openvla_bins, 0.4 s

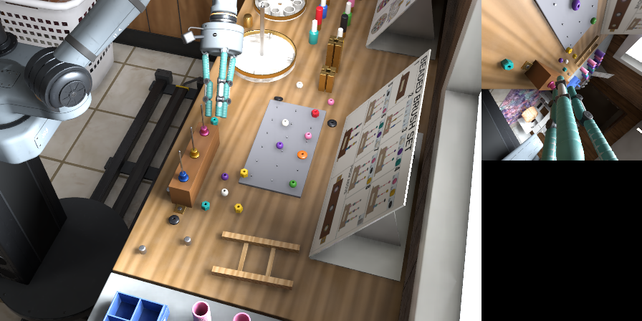R -55 -115 1384, -7 100 1, 96 7 -29, 26. Base. Camera 1122, -2 -62 -78

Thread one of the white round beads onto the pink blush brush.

144 139 124 184 130 124 51 128 128 128
